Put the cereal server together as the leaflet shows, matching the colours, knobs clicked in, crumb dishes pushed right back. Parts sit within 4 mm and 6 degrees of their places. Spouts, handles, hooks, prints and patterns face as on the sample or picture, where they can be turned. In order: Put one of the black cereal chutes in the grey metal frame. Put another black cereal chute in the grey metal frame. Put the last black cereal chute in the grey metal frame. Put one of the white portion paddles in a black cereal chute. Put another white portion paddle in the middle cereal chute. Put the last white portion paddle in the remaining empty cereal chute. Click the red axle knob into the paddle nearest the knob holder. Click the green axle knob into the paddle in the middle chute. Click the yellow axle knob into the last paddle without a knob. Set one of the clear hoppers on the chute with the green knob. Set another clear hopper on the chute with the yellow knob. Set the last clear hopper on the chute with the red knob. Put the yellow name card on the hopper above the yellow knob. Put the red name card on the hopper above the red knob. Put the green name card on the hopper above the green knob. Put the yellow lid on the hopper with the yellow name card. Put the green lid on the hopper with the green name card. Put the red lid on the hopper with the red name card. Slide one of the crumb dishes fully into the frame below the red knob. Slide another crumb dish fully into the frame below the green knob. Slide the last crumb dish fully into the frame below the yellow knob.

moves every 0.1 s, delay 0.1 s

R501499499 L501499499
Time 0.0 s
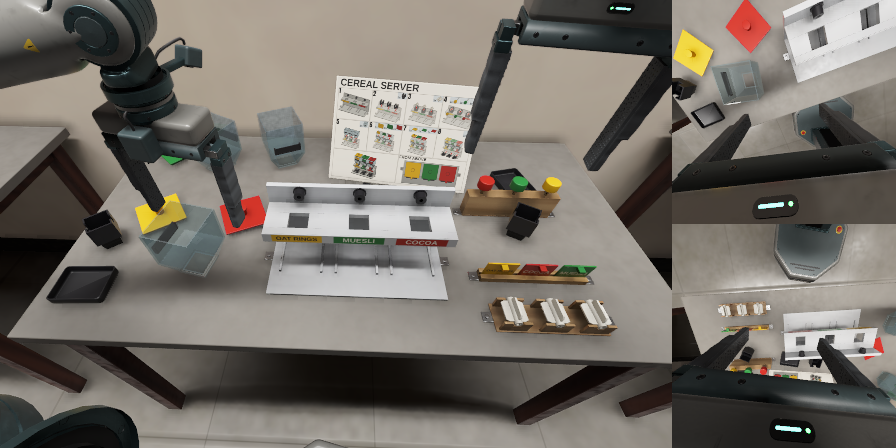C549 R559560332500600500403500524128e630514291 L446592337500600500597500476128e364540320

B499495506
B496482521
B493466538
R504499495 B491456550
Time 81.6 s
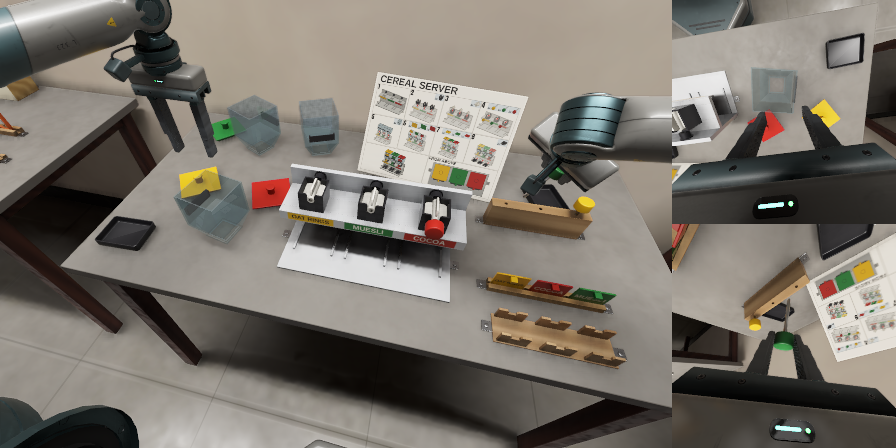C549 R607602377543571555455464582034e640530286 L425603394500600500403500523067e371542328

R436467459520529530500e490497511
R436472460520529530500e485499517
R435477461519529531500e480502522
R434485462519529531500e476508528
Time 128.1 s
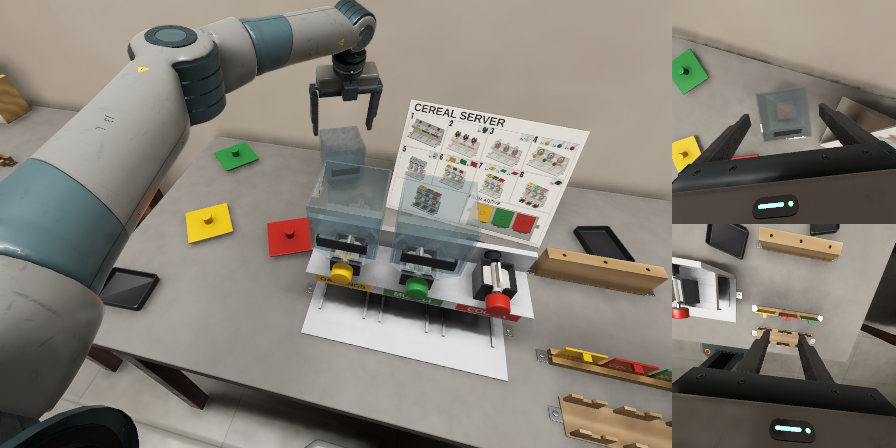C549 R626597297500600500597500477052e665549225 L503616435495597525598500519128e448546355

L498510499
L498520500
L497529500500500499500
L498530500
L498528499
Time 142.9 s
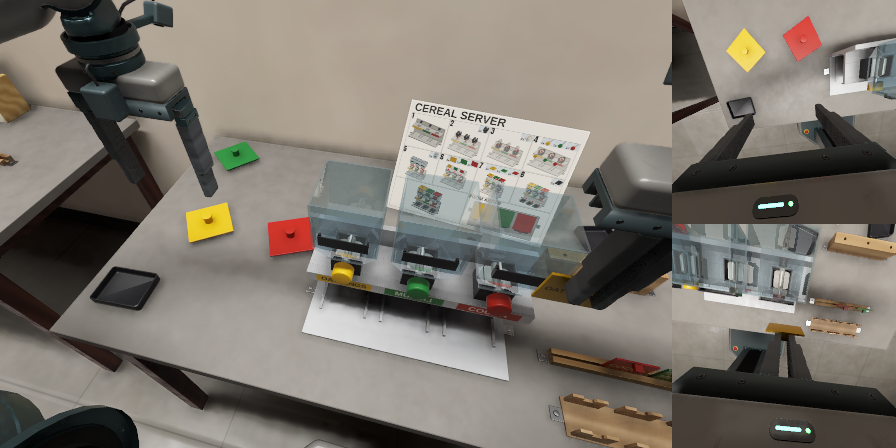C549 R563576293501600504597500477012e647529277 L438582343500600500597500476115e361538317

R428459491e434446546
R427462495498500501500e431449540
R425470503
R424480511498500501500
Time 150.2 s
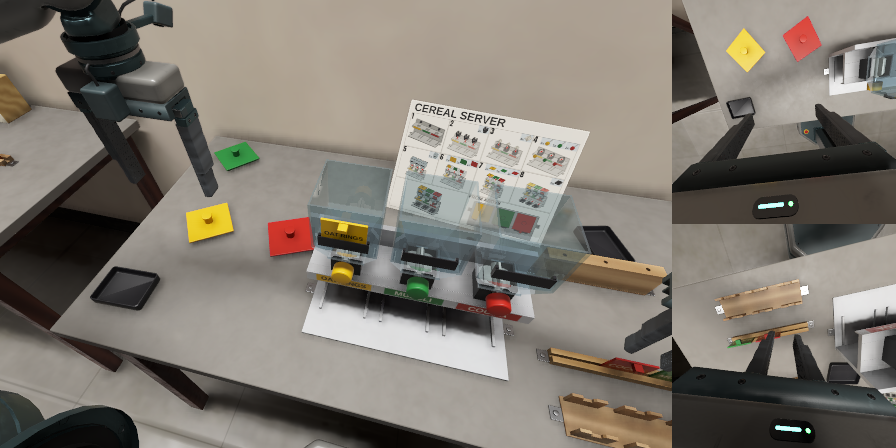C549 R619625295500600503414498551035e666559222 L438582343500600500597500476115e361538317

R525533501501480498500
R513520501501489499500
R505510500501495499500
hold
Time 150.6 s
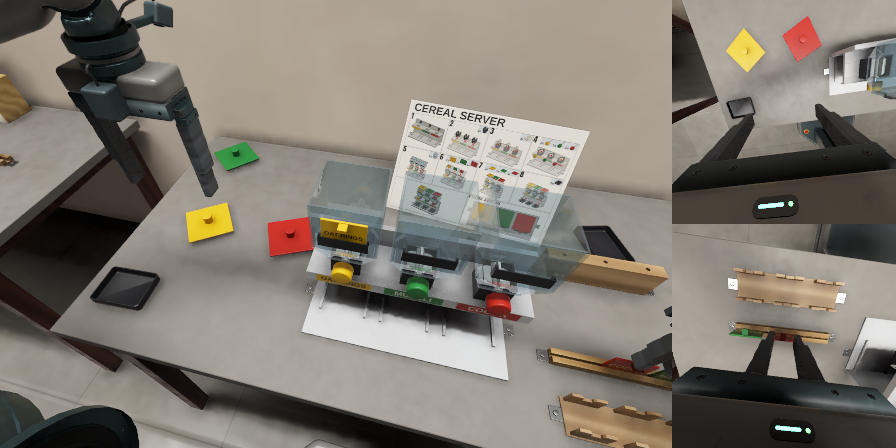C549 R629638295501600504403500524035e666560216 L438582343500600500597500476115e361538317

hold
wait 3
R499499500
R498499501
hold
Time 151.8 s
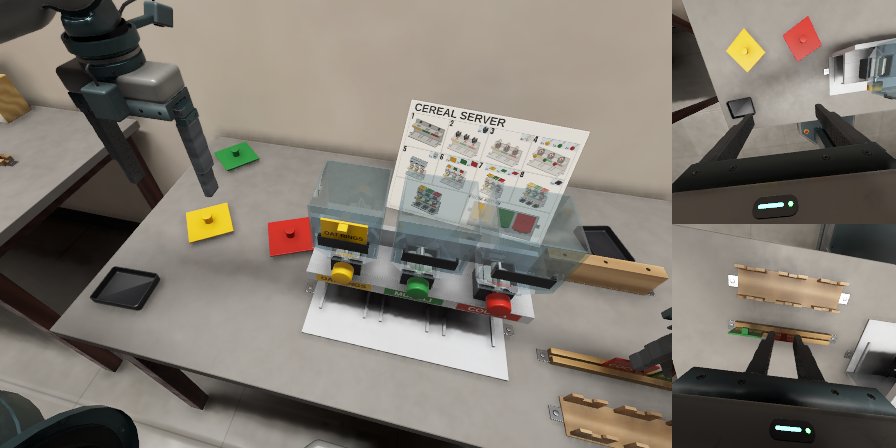C549 R629639295501600504403500523035e666560216 L438582343500600500597500476115e361538317

R498523499
R498522499
R499515499
hold
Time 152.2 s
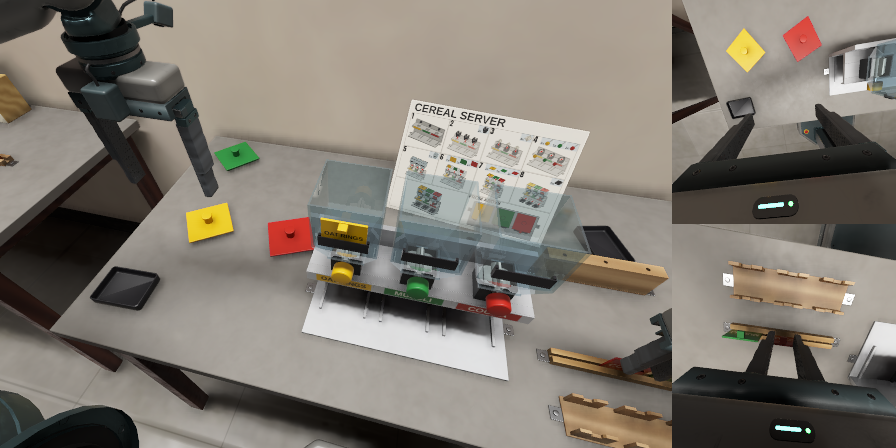C549 R629644295501600505403500523035e666562217 L438582343500600500597500476115e361538317

R499512498
hold
hold
hold
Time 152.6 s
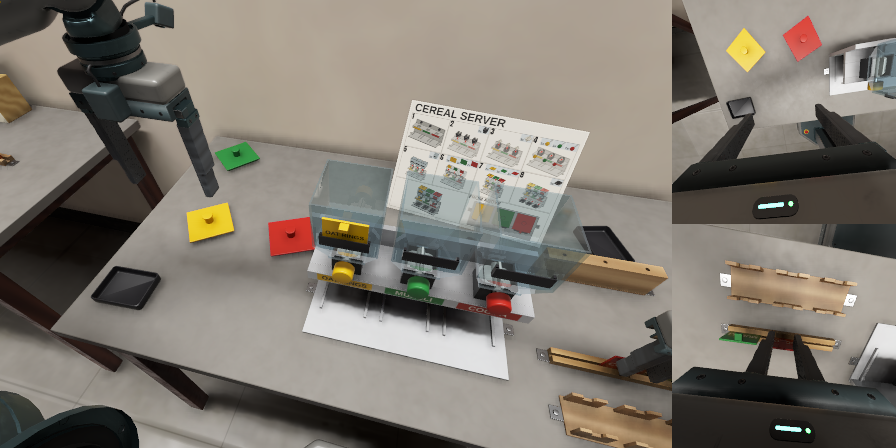C549 R629647295501600504403500523035e665563218 L438582343500600500597500476115e361538317

hold
R499497498
R499497498
R500497498
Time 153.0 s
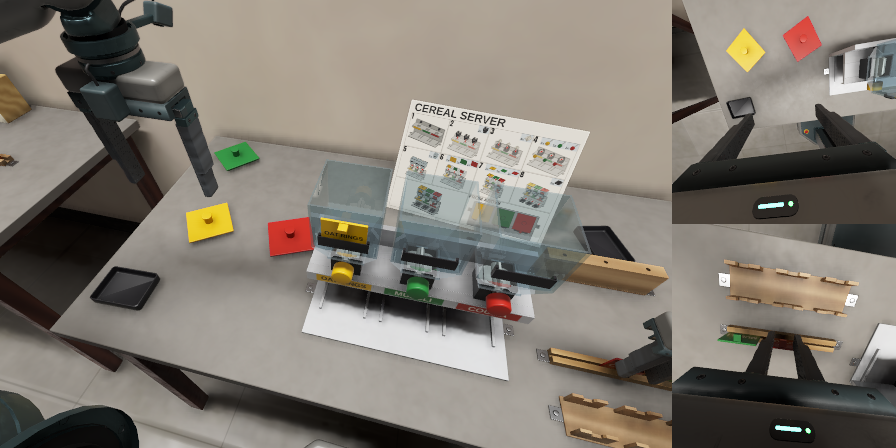C549 R629647295501600504403500523035e666563218 L438582343500600500597500476115e361538317

hold
hold
hold
hold
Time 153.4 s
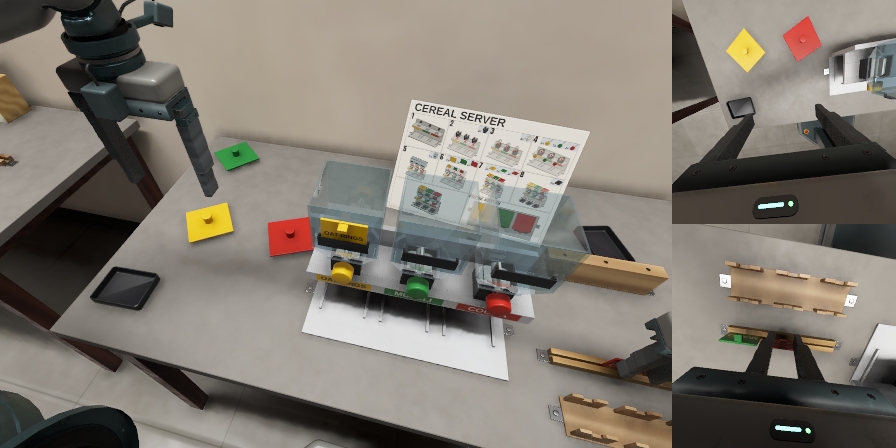C549 R629646295501600504403500523035e666562217 L438582343500600500597500476115e361538317

R499499499500500500465
hold
hold
hold
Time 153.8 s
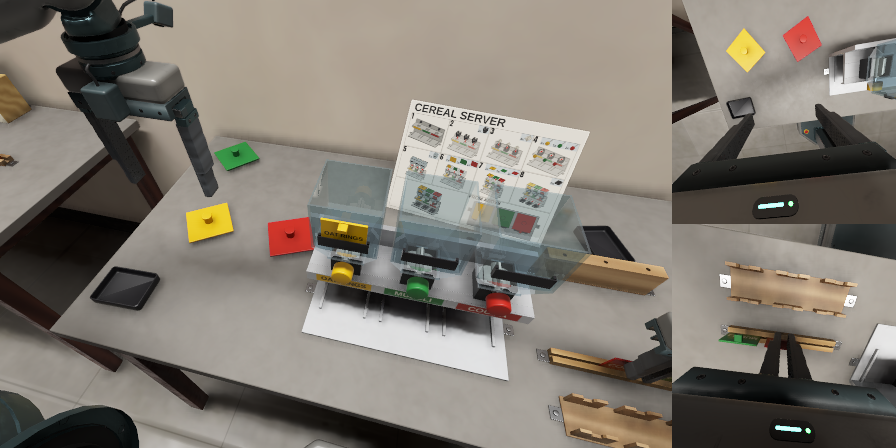C549 R629646295501600504403500523012e665562217 L438582343500600500597500476115e361538317

R500497499
R499487499
R496475499
R484461497
R471451496499500500500
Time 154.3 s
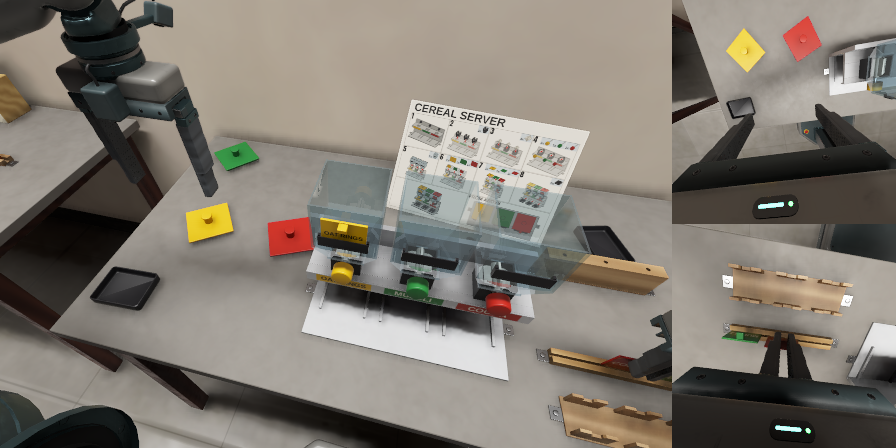C549 R627640294501600505403500523012e666561217 L438582343500600500597500476115e361538317

R458443494
R451438493498500501500e500492531
R447435492
R446433492498500501500
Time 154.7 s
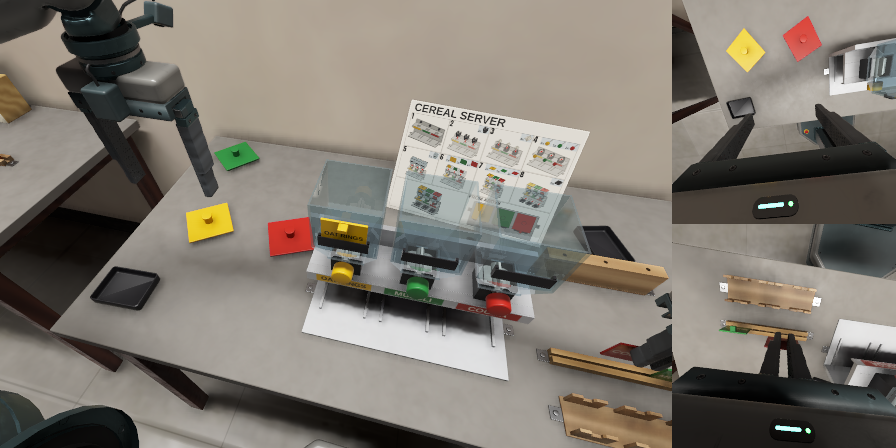C549 R613621293501600504403500524012e666559224 L438582343500600500597500476115e361538317

R445434493497500501500
R444435497
R441437502497500501500e482477582
R439440508e475470588 Le500500500
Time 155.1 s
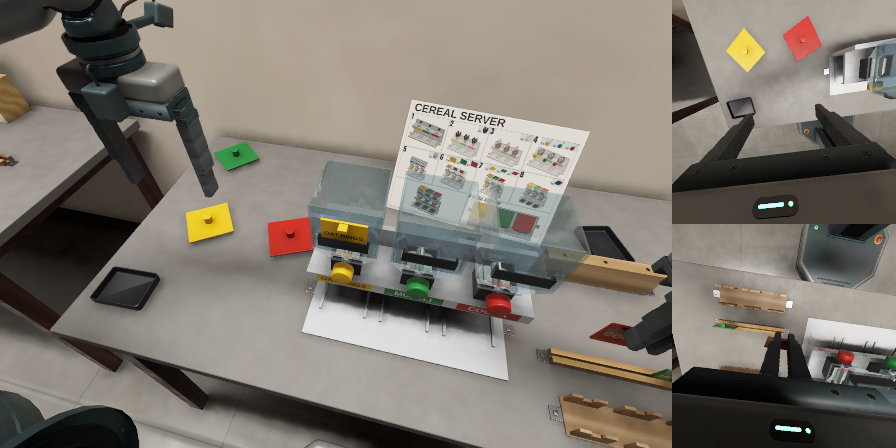C549 R595601292500600502403500524012e663554245 L438582343500600500597500476115e361538317

R436444515497500500500e467466592
R435448520e459455587
R436454525498500501500e455443573
R441462528498500501500e457444558
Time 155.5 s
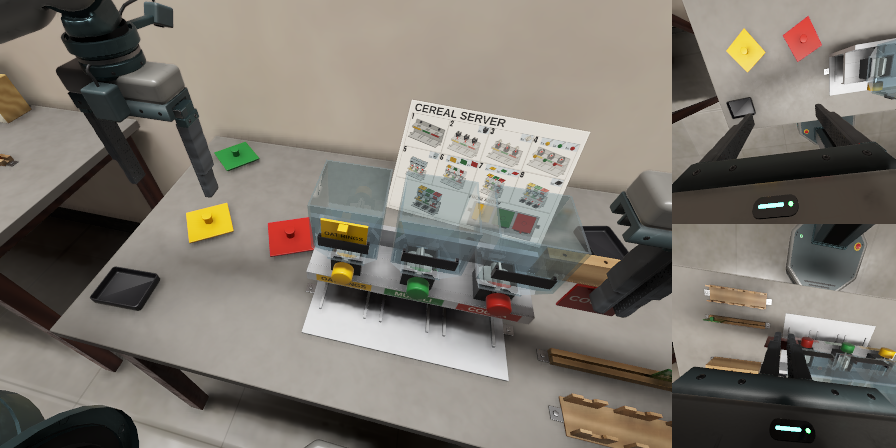C549 R577585297500600499403501524012e655545267 L438582343500600500597500476115e361538317

R455475527e465461542
R471487523e476481528
R486496515
hold
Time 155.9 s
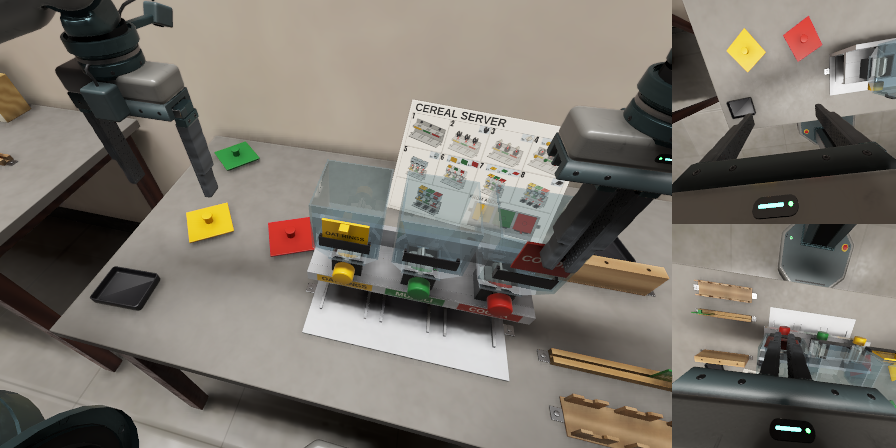C549 R564577305500600497403501524012e643530283 L438582343500600500597500476115e361537316

hold
hold
hold
hold
hold
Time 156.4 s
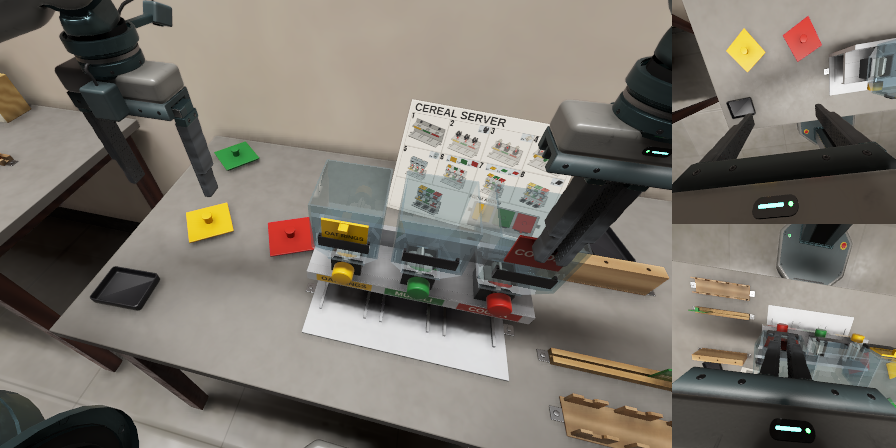C549 R563577307499600498403500524012e642530284 L438582343500600500597500476115e361537317

hold
R502501500
hold
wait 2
R501500499
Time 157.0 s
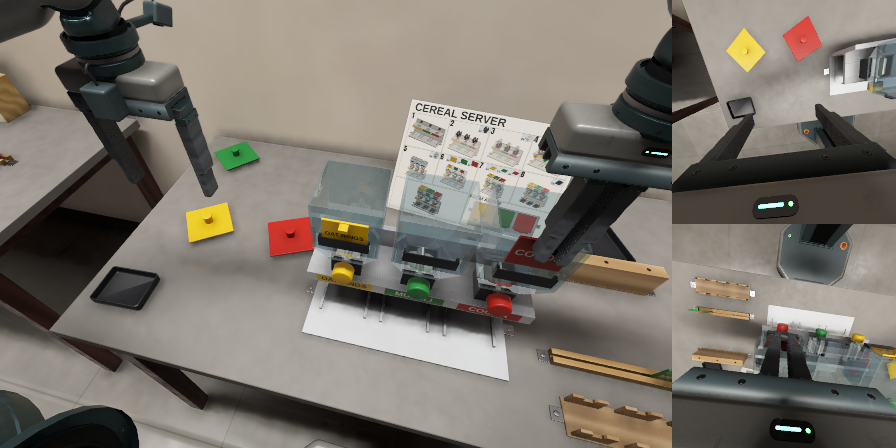C549 R563578307499600498403500524012e642531284 L438582343500600500597500476115e361537317

R501503499499500500500
R501505498498500501500
R501507499
R501507499
R501508499
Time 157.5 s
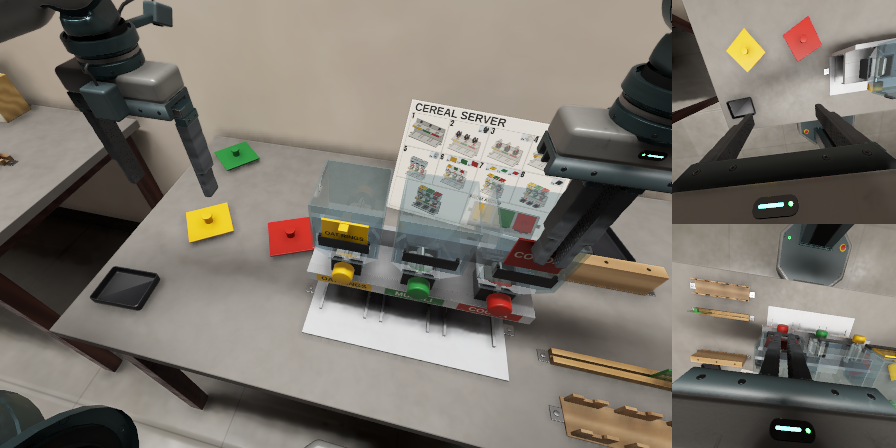C549 R563580307499600496403500524012e643532284 L438582343500600500597500476115e361537317

R501508499
R501508498
R500509498
R500510498
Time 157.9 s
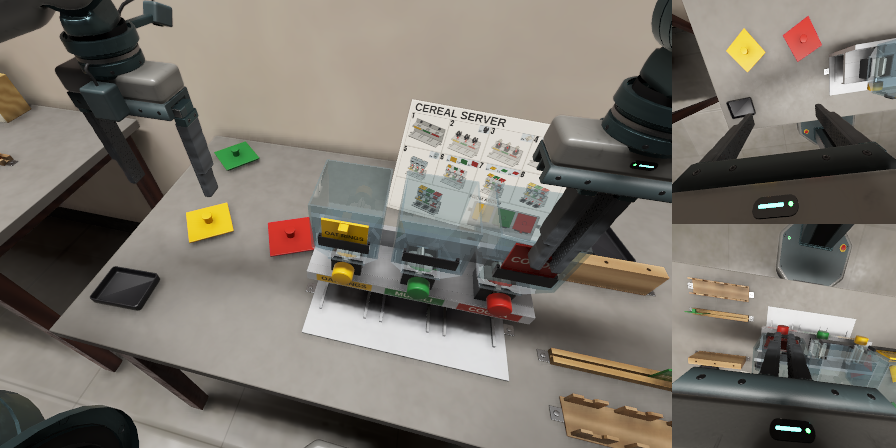C549 R563582307498600496403500524012e643534284 L438582343500600500597500476115e361537317

R500510499
hold
hold
hold
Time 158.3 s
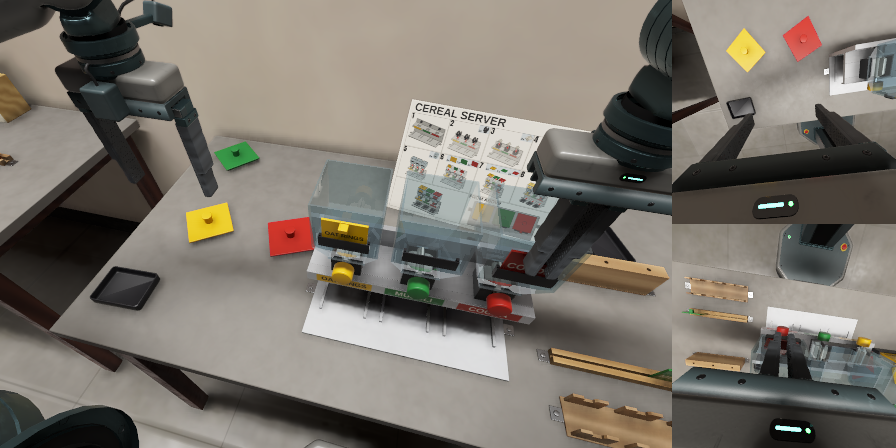C549 R563585307499600496403500524012e643536284 L438582343500600500597500476115e361537317

R500499499
hold
hold
hold
R501499499500500500517
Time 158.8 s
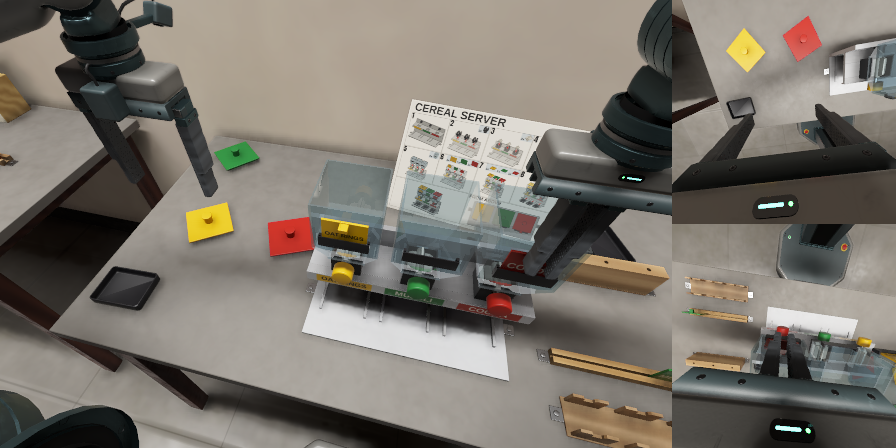C549 R563585307499600496403500524012e643536285 L438582343500600500597500476115e361537317

hold
hold
hold
R500499498
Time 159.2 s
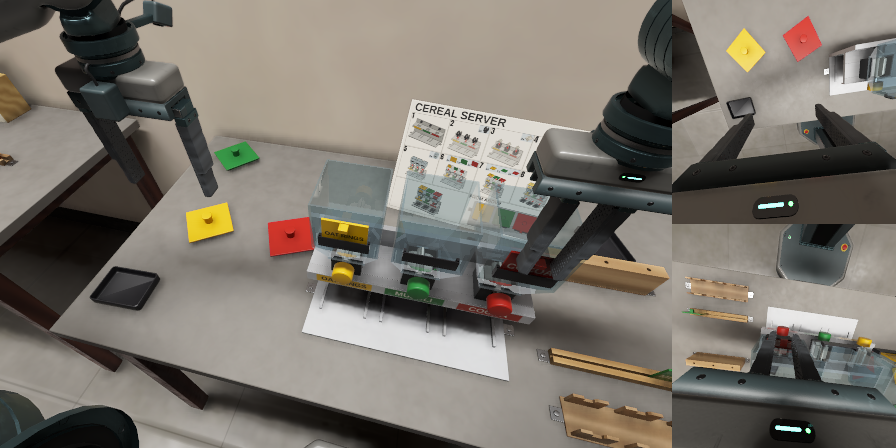C549 R563585307499600495403500524029e643536284 L438582343500600500597500476115e361537317

R499493493
R499485487
R508480479
R523480473
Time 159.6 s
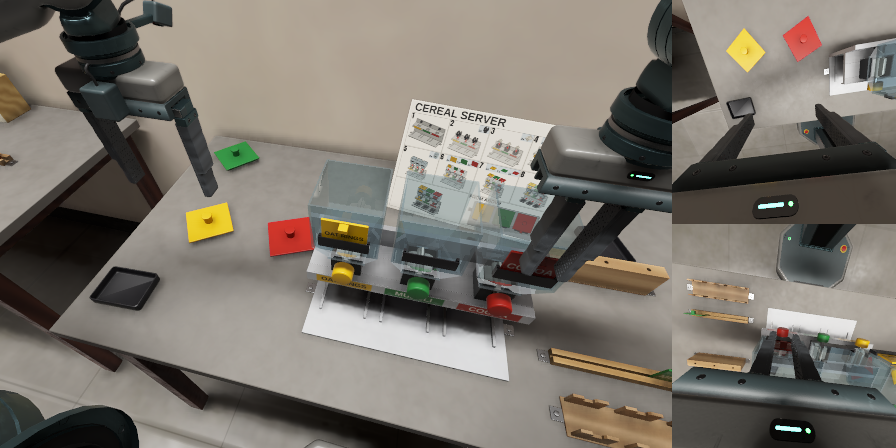C549 R564582304499600496403500524029e643534283 L438582343500600500597500476115e361537316

R542489470501500500500
R558499469501500500506e541512434
R568510470502500500500e543519420
R572518472
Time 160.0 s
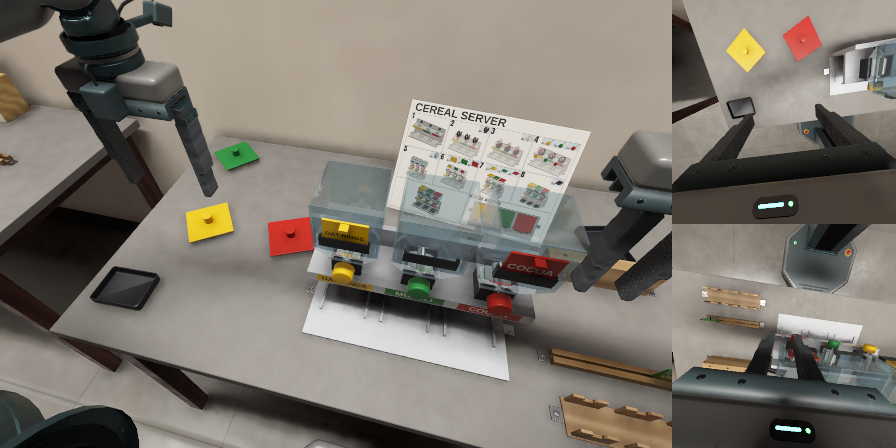C549 R579580295498600497403499524035e655536265 L438582343500600500597500476115e361538316

R571525476502500499500
R570531480
R568536485502500498500
R566541489502500498500
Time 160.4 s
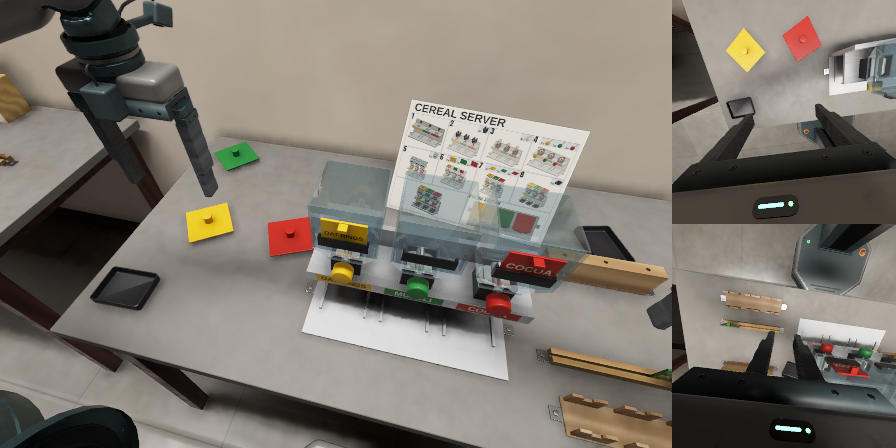C549 R602589289498600499403499523035e665545236 L438582343500600500597500476115e361538317

R563547493502500498500
R561551497502500498500
R558555500502500498500
R555558503503500498500
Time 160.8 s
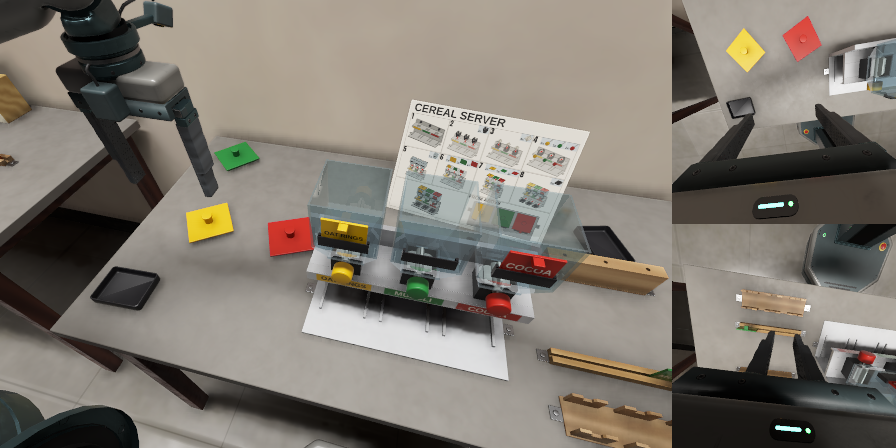C549 R621605287499600501403499523035e666551216 L438582343500600500597500476115e361538317

R553559504
R553559506503499499500
R551557506503499499500
R547555505
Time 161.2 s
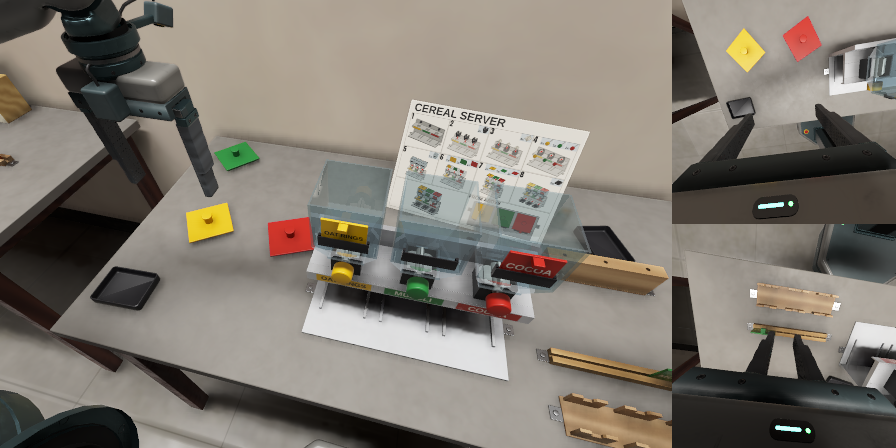C549 R636622289500600502403499523035e665553208 L438582343500600500597500476115e361538317

R537546504503500498500
R524536503
R512523502
hold
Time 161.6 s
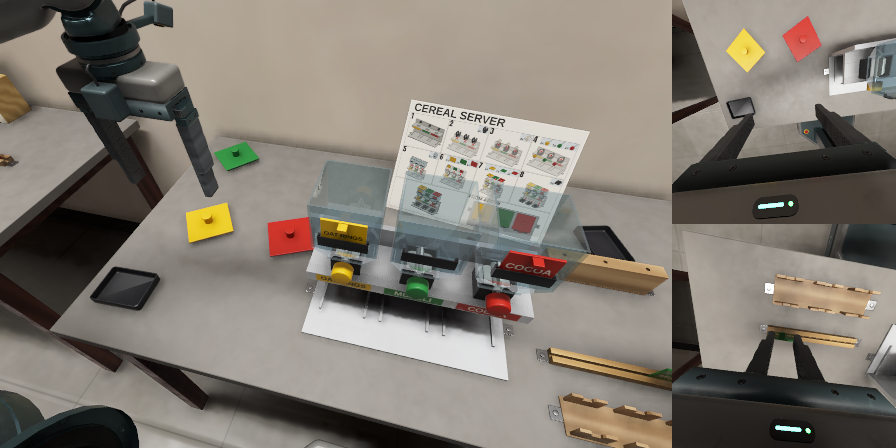C549 R648637290501600504403500523035e665554205 L438582343500600500597500476115e361538317

hold
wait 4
R499499500
R498499501
hold
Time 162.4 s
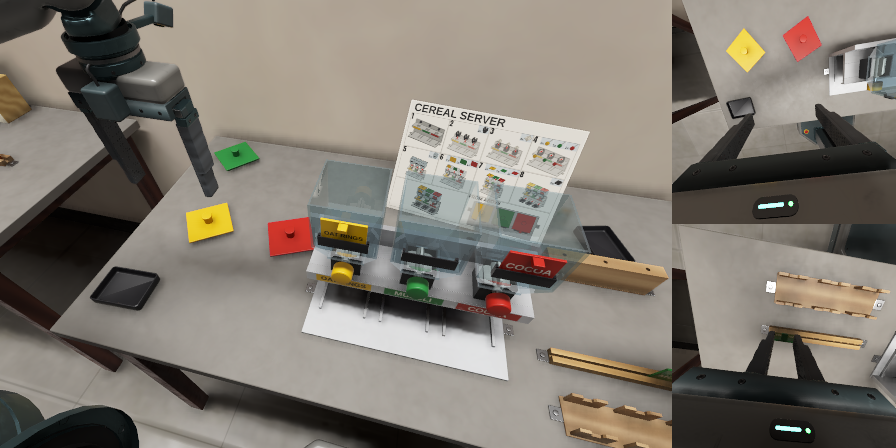C549 R649639290501600505403500523035e665554205 L438582343500600500597500476115e361538317

hold
hold
R499508499
R498516499499500500500
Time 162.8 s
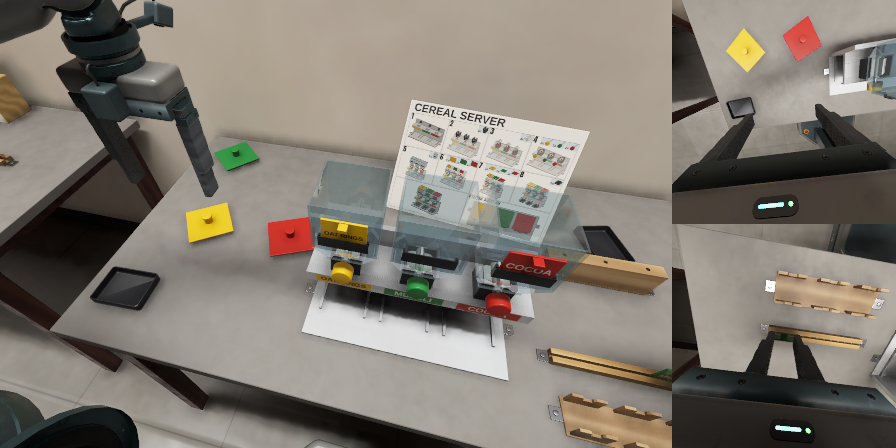C549 R648639291501600505403500523035e665554205 L438582343500600500597500476115e361538317

R498522499
R499521499
R500515498
hold
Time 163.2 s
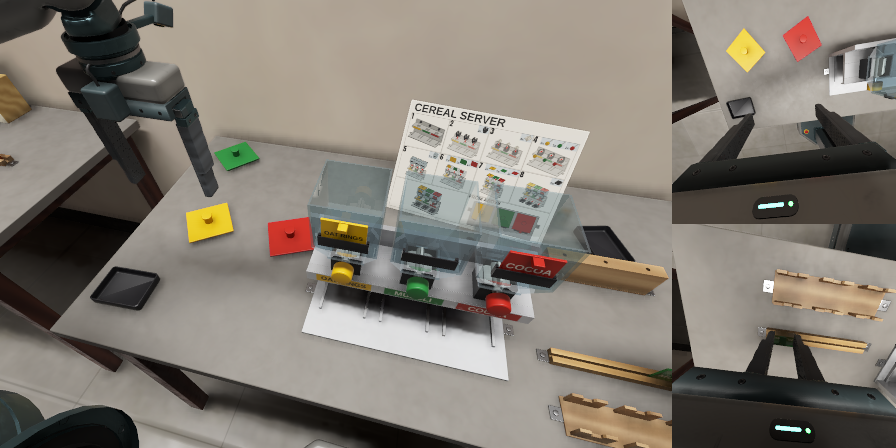C549 R648644291501600505403500523035e665556207 L438582343500600500597500476115e361538317

R500511498
hold
hold
hold
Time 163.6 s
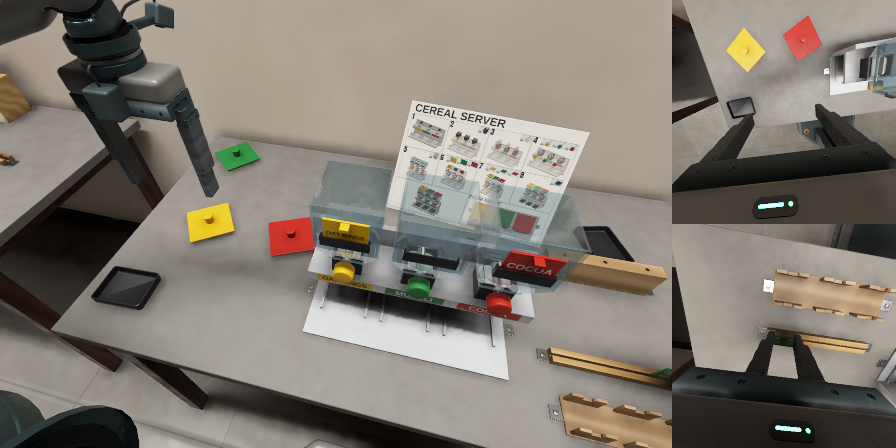C549 R649644291503600506403501523035e666556207 L438582343500600500597500476115e362538318

R499509498
R499501498
R499491498
R500479498
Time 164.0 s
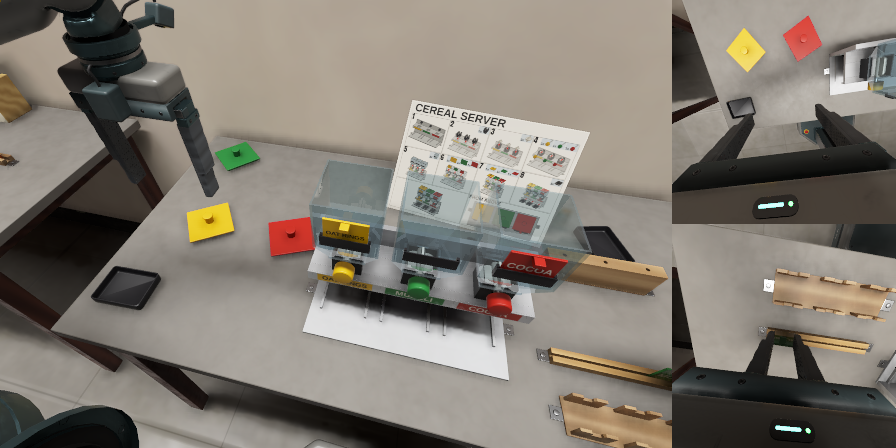C549 R649644291503600505403502523035e666556207 L438582343500600500597500476115e361538317

R500468499
R499471498
R499483499
R500499499
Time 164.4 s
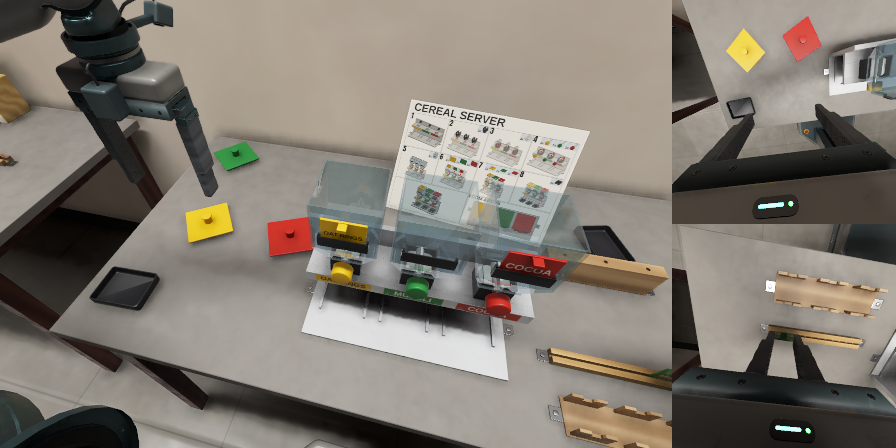C549 R648636290501600504403500523035e665554205 L438581343500600500597500476115e361538317

R500509500
R500510499
hold
hold
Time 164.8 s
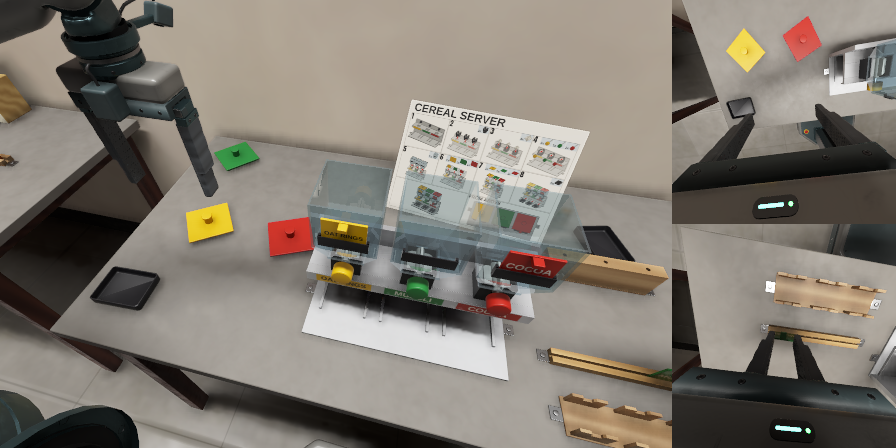C549 R648638290501600504403500523035e665555206 L438582343500600500597500476115e361538317

R499500499
hold
hold
R500509499
R500518498
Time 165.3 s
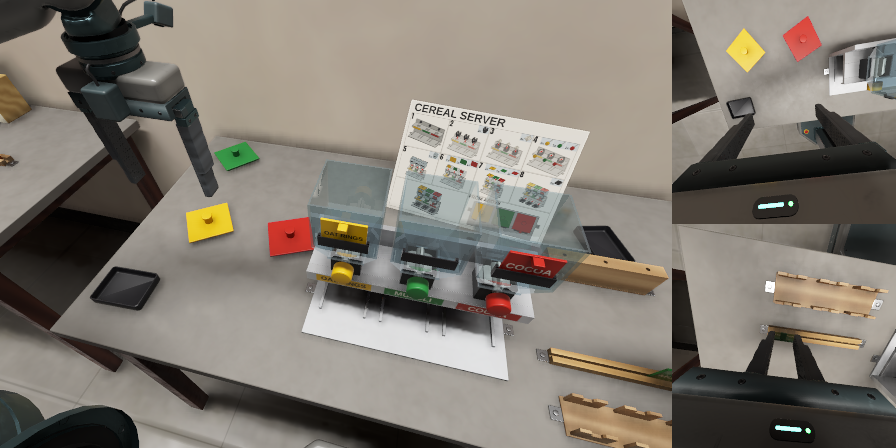C549 R648639291501600504403500523035e665555206 L438582343500600500597500476115e361538317

R500524498
R500523499
R500516499
hold
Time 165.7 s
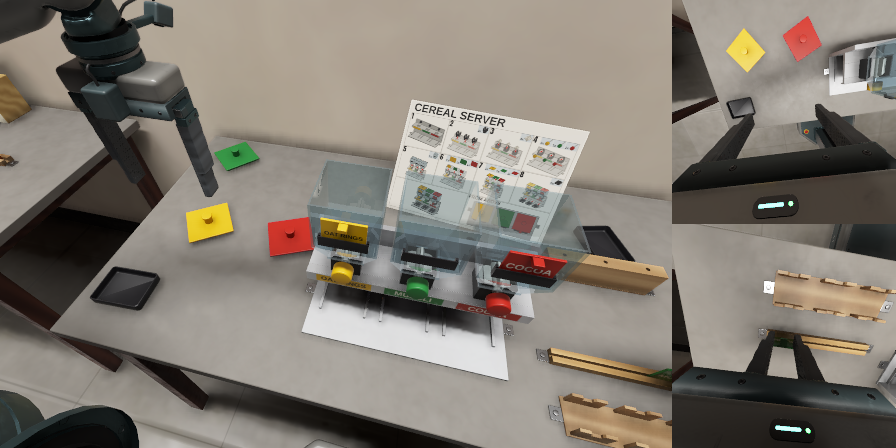C549 R648646290501600504403500523035e665556207 L438582343500600500597500476115e361538317

hold
hold
hold
R499499500501500500465
hold
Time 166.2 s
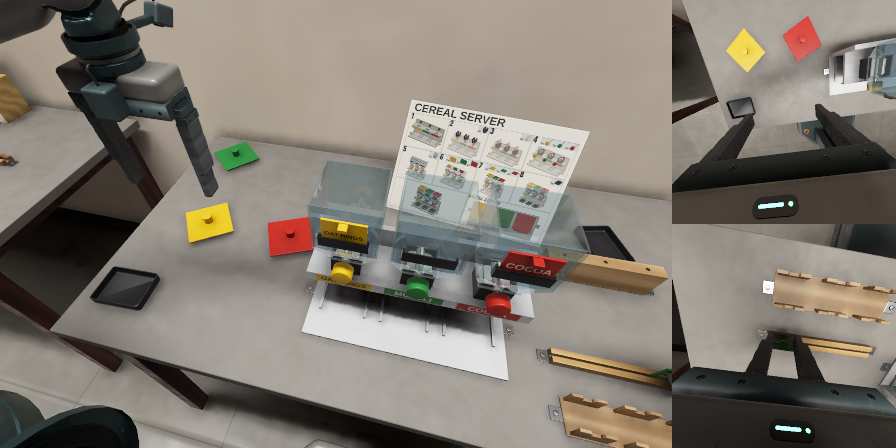C549 R648647290501600504403500523035e665556207 L438582343500600500597500476115e361538317

hold
hold
R500498499
R499489499
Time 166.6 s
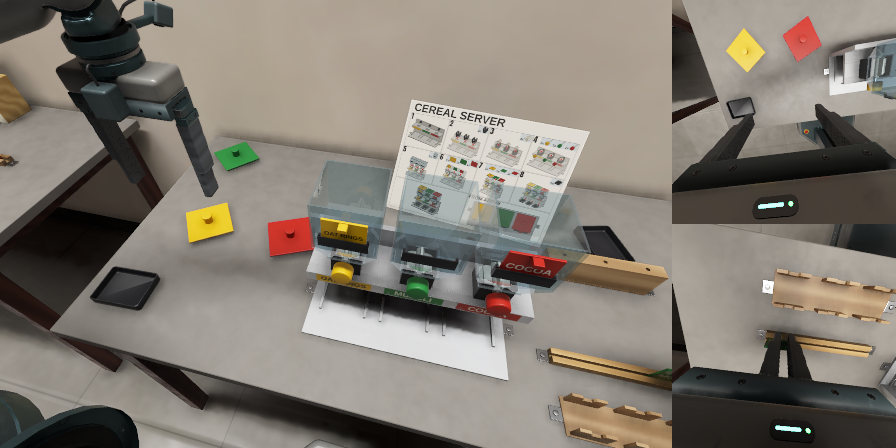C549 R648647290501600505403500523012e665556207 L438582343500600500597500476115e361538317

R497478499
R484466500499500500500
R469459500
R453454500
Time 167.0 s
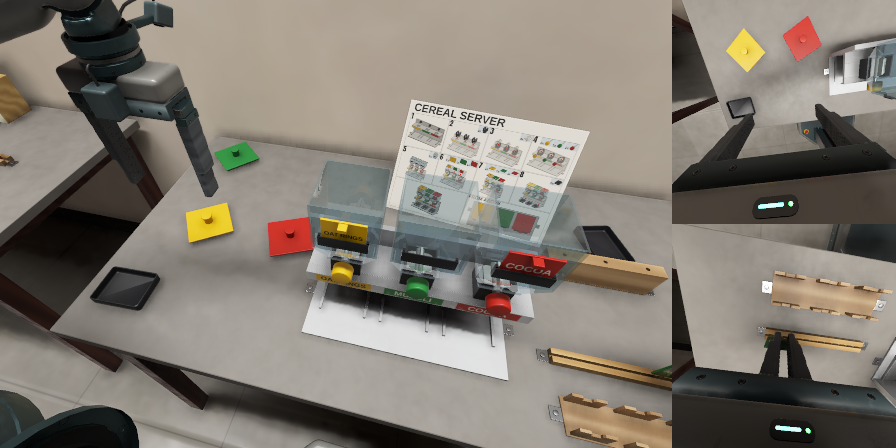C549 R646640290501600505403500523012e665555206 L438582343500600500597500476115e361538317

R444450500499500501500e503496520
R439448499e503495527
R437446499498500501500
R437446499
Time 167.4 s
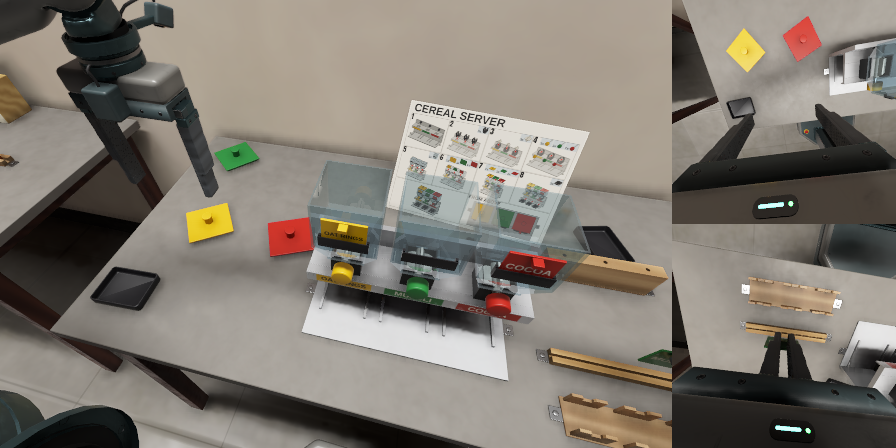C549 R629625291501600504403500523012e666554211 L438582343500600500597500476115e361538317

R436446499
R436446499498500501500
R436446500
R436446500498500501500e489477573
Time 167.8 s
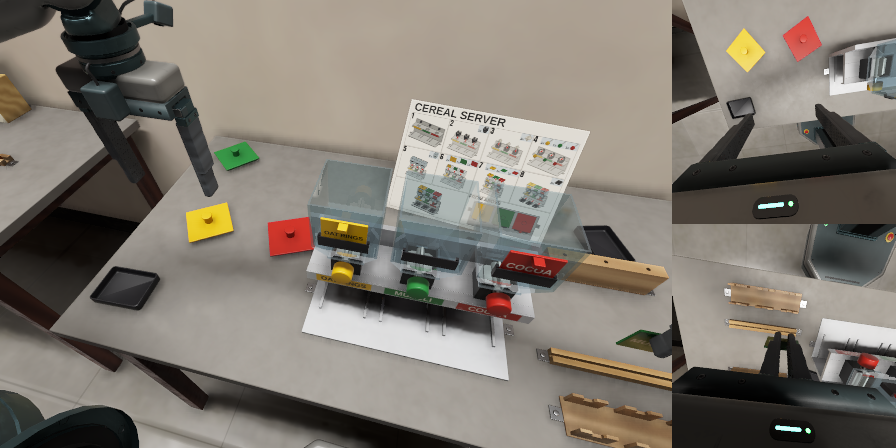C549 R606605291501600503403500523012e666551231 L438581343500600500597500476115e361537317

R436446501
R434448502498500501500
R432451505
R429456509498500501500e460459585
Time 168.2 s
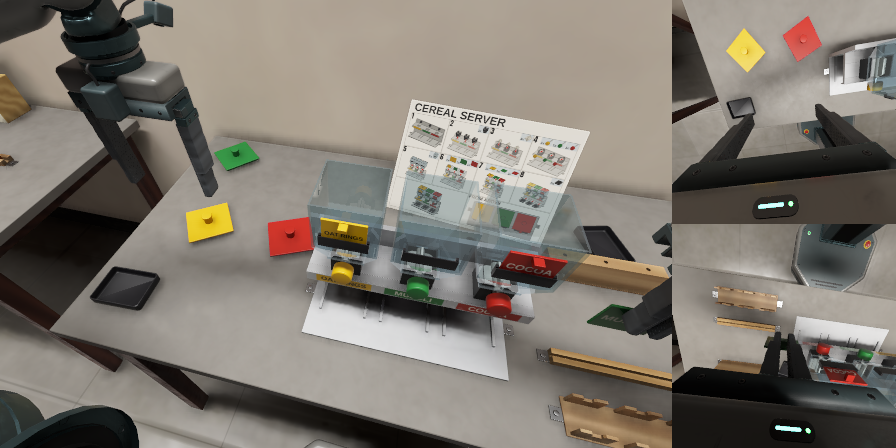C549 R585589292500600502403500523012e659541256 L438582343500600500597500476115e361538317

R427461513498500501500
R425468518498500501500
R424475522498500501500
R424482526e435474571
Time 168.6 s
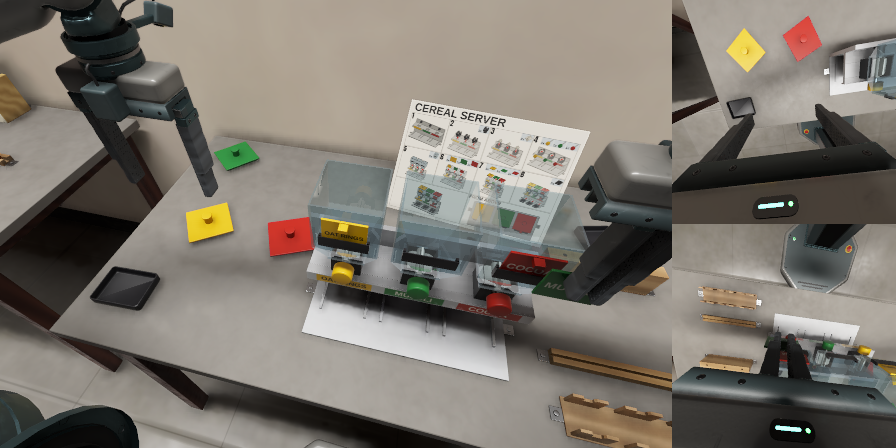C549 R565578296500600500403500523012e648531276 L438582343500600500597500476115e361537317

R426489530499500501500e434480563
R430496532e435487555
R437502533500500501500e442495546
R455507530
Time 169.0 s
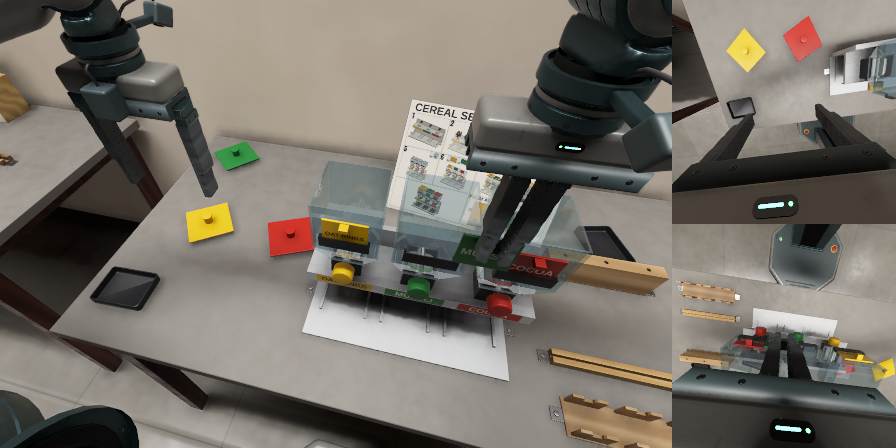C549 R539575307500600497403501523012e622523302 L438582343500600500597500476115e361538316

R474510526
R490509517
hold
hold
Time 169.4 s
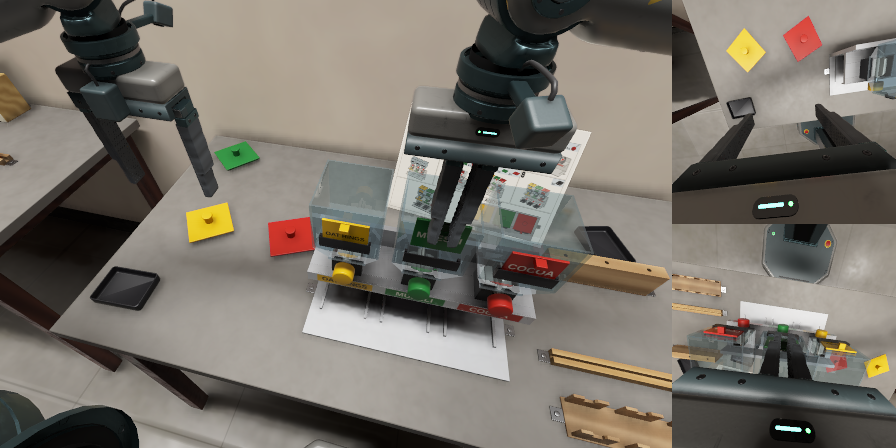C549 R532578314500600497403500523012e616525307 L438582343500600500597500476115e361537316

hold
hold
hold
hold
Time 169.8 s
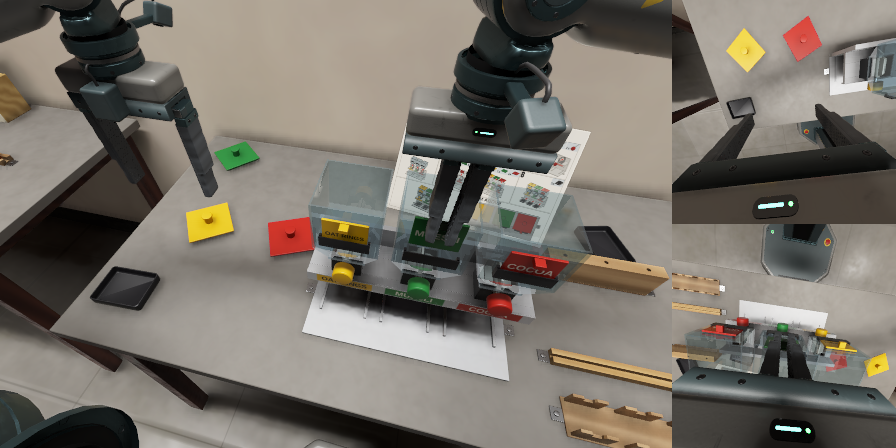C549 R532578315500600498403500523012e616525307 L438582343500600500597500476115e361537316

R503500498
hold
hold
hold
